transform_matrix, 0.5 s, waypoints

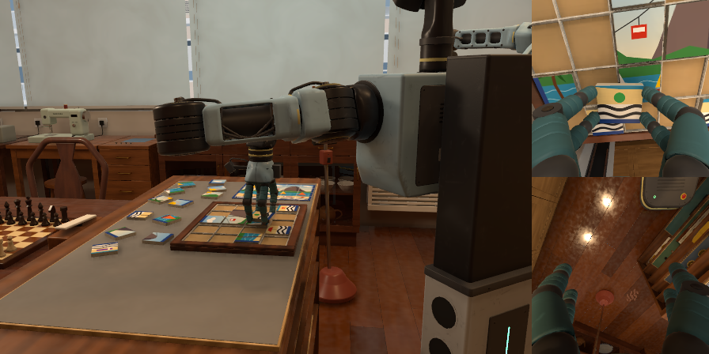R 412 -411 265, 0 0 -100, 0 100 0, 112, tips 19 -66 131, 19 66 131, -19 66 131, -19 -66 131. L 324 267 62, 0 1 -100, 74 -67 -1, 50, tips 19 32 130, 19 -35 131, -19 -34 131, -19 33 131. Base. Camera -648 709 397, 88 -41 -22, -43 -90 -2
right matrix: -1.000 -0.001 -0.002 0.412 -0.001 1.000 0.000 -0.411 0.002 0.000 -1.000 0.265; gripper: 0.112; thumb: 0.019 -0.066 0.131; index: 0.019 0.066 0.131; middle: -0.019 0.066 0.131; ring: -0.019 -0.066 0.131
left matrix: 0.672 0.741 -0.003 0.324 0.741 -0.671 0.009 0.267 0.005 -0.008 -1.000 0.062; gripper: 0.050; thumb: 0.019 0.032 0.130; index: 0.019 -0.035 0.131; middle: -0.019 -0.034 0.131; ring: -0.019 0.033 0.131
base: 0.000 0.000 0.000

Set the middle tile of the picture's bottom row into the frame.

right matrix: -1.000 -0.001 0.000 0.412 -0.001 1.000 0.001 -0.412 0.000 0.001 -1.000 0.265
left matrix: 0.561 0.828 -0.001 0.332 0.828 -0.561 0.000 0.208 -0.001 -0.001 -1.000 0.060; gripper: 0.036; thumb: 0.019 0.021 0.129; index: 0.019 -0.014 0.127; middle: -0.019 -0.013 0.126; ring: -0.019 0.013 0.126
